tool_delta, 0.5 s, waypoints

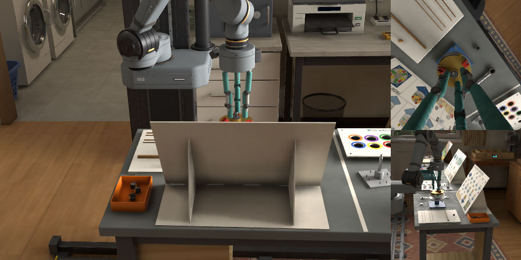R 99 654 1426, 1 100 0, 7 0 100, 32. Base. Camera 1593, -2 45 90, 100 4 0

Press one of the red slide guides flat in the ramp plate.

R504498502500500501500 B500500500
